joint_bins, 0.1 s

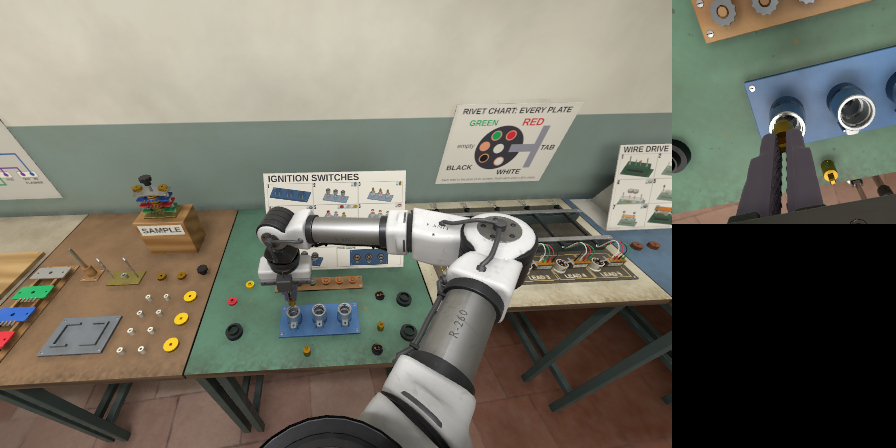R joints 47 96 -99 121 -90 79 -107, 648 89 108, 0 0 -100, 0 -100 0, 6. Torso joints 686. Base. Camera 254 -4 685, 75 -4 -66, -5 -100 0

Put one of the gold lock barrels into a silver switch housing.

129 127 126 130 126 127 129 1 128 128 128 128
